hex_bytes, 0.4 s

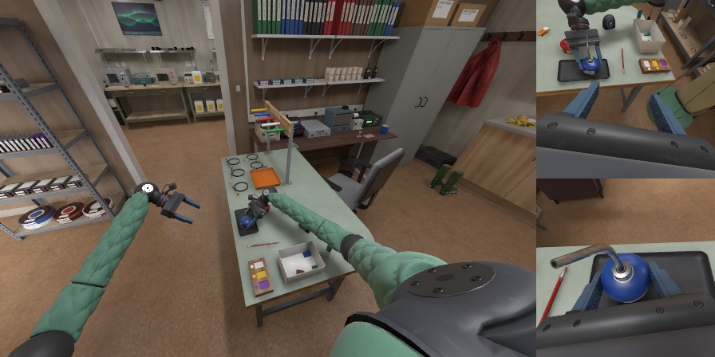R -123 816 677, -65 67 -37, -49 0 87, 69. L -333 619 555, 82 57 -4, -6 0 -100, 80. Camera 857, 0 60 80, 100 0 0

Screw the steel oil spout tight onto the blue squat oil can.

7C07FE8447FE8008017637F78028007FE800801459
